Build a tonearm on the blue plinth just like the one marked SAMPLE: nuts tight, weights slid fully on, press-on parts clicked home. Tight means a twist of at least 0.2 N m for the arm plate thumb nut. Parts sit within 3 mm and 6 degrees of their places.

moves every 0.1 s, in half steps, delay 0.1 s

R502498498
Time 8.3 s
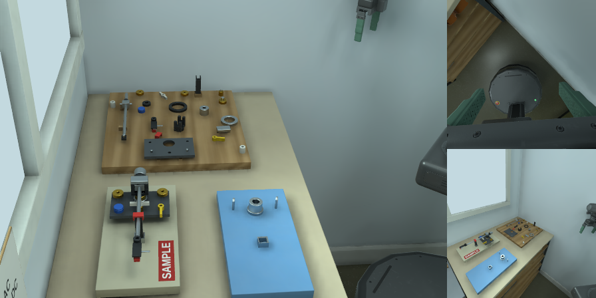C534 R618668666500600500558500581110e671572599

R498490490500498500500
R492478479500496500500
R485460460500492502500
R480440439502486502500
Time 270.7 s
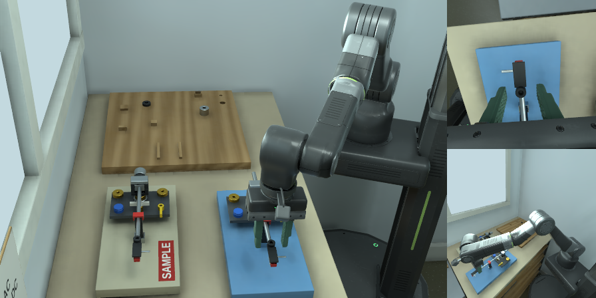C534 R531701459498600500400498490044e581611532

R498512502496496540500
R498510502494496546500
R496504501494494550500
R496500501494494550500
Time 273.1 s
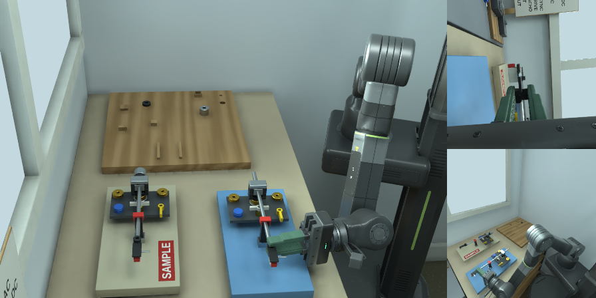C534 R529702458404500473500400500017e590623519

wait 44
R500498502500500500519
hold
hold
hold
hold
hold
hold
hold
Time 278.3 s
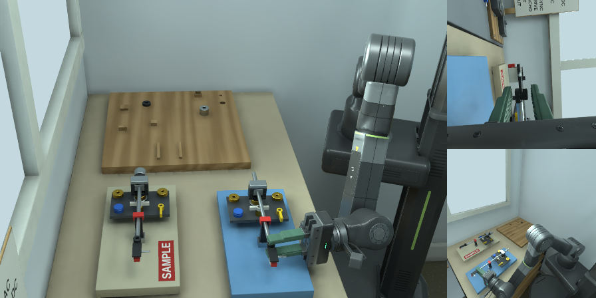C534 R529702458404500473500400500036e590623519

hold
hold
R523498509
R544496515
R554480517
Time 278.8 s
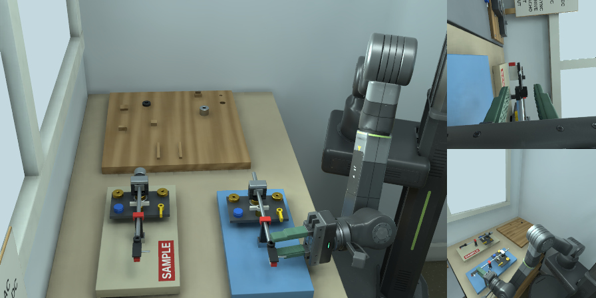C534 R534701460404500473500400500036e594622519

R550458517
R527424516500502498500
R500404520503502496500
R474420544506504491500
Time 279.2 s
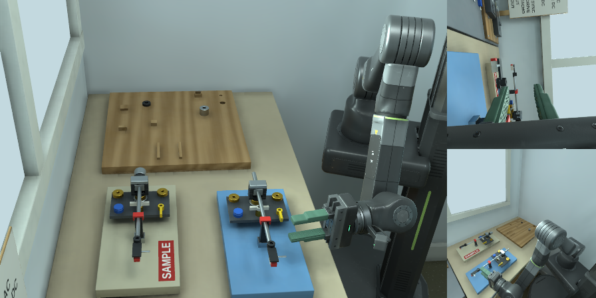C534 R540690462404501473499400500036e599614524

R456456573510508484504
R441490598515512479500
R433512613518514475500
R432520619518514473500
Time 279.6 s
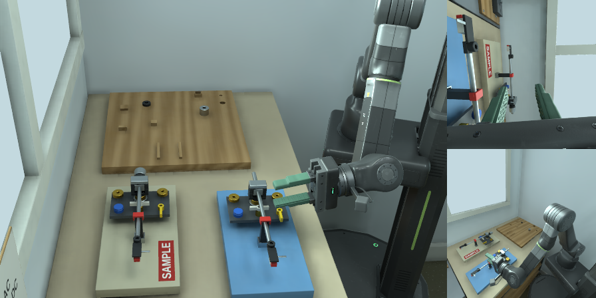C534 R528683483403518482484402490040e595596541

R434520619518514473500
R434518621518514473500
R434518621516516473500
R434518619516516473500
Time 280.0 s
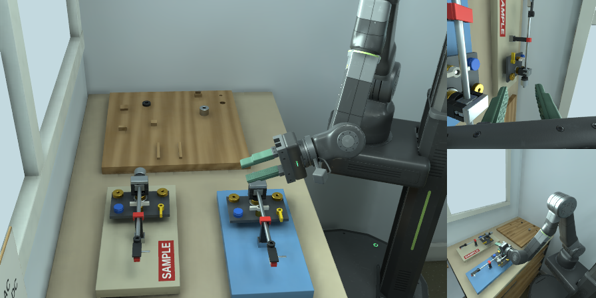C534 R516687505407537493465408481040e589590552

R434518619518514473500
R436518619518514473500
R438518620518516475500
R438518620518516475500
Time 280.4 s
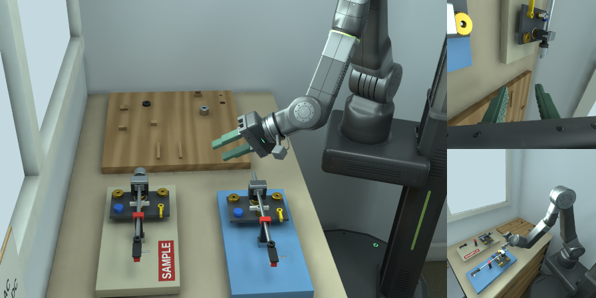C534 R501691531417554509445420475040e582585565

R438518620518516473500
R438516620518514473500
R438514620519514475500
R438514620519516475500
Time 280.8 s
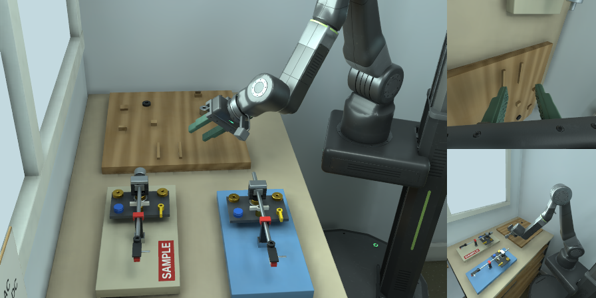C534 R488695557431568525428437472040e574584575

R438516620519516475500
R440514620518516475500
R440514620518516473500
R440512620520516474500
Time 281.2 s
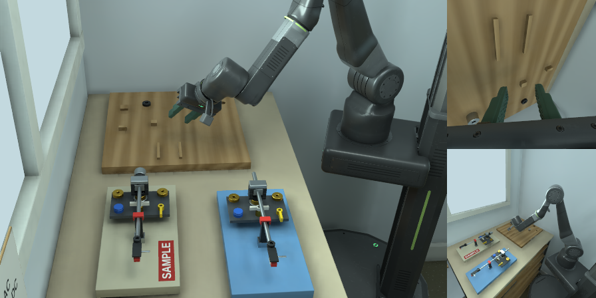C534 R474699583448575541414455474040e564587580

R440512618519516475500
R440512618519516475500
R440512618522514474500
R440512618522514474500
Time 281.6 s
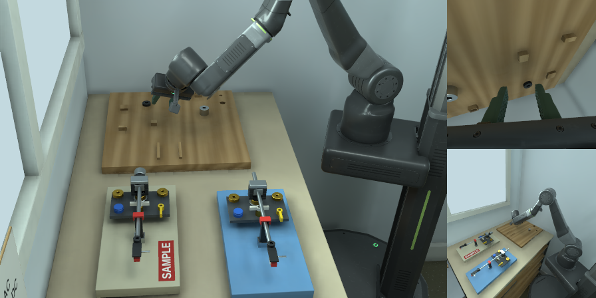C534 R461702609469577556405477479040e549596586

R443512615519516475500
R450526602517514479500
R460542582514510482500
R477548550510506490500
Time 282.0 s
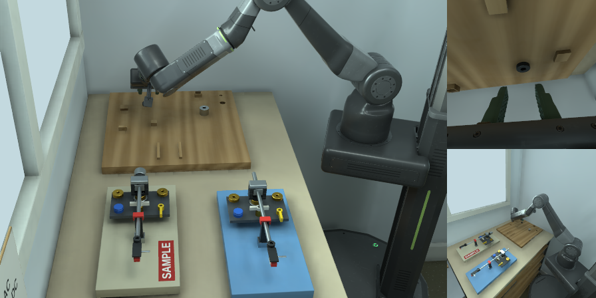C534 R449707632489573568401497487040e532610594

R492544521
R499524504
hold
R502500500
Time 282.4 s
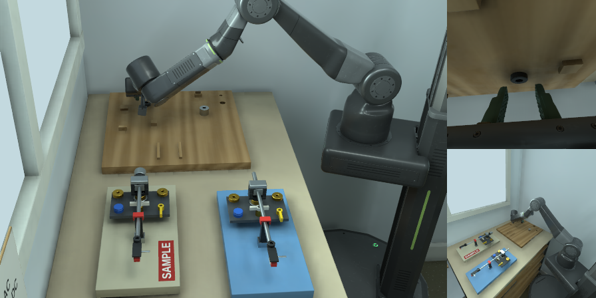C534 R447714637492571570401500489040e525619596

hold
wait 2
R502498498
R504498499
hold
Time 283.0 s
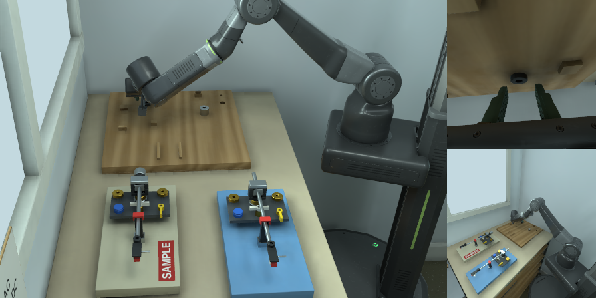C534 R447715636492571570401500489040e525619596

hold
R502498500
hold
R502502500
R504510503
R504514503
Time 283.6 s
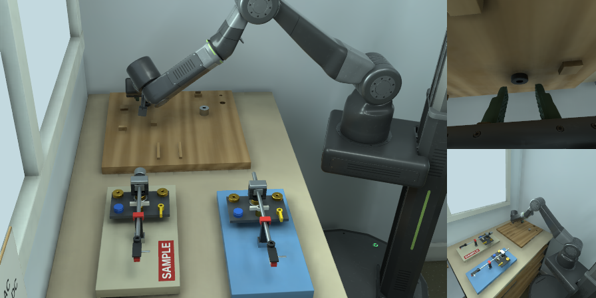C534 R447715636492571570401500489040e525620595

R504512503
R504508501
hold
hold
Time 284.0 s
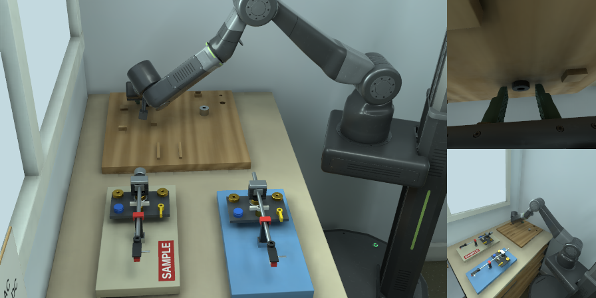C534 R447718636492571570401500489040e524621595

R502498502500500500460
hold
hold
R502498500
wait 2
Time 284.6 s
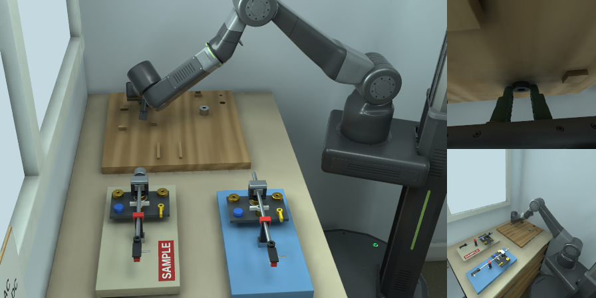C534 R447718637492571570401500489024e524621596

hold
hold
R505478497498500500500
R513460486494500499500
R533462458482500498500
